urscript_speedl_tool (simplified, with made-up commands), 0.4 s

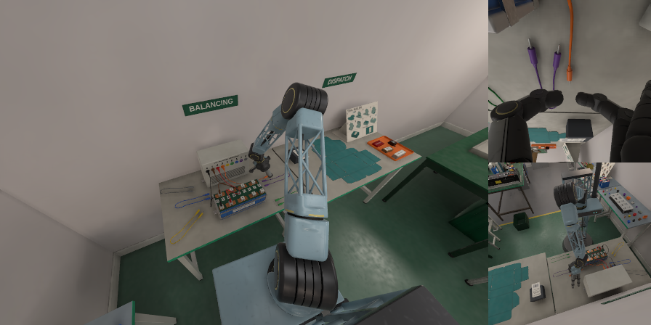R 163 890 794, 34 92 22, -47 -4 88, 19, tips 0 -22 158, 30 125 157, 0 20 160, -30 124 157. Camera 955, 0 71 71, 100 0 0

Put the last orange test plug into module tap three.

speedl(in_tool([0.022, 0.003, 0.068, 0.08, -0.02, 0.19]), a=5)
rq_move(223)
set_thumb([0.000, 0.000, 0.000])
set_index([0.000, 0.000, 0.000])
set_middle([0.000, 0.000, 0.000])
set_ring([0.000, 0.000, 0.000])
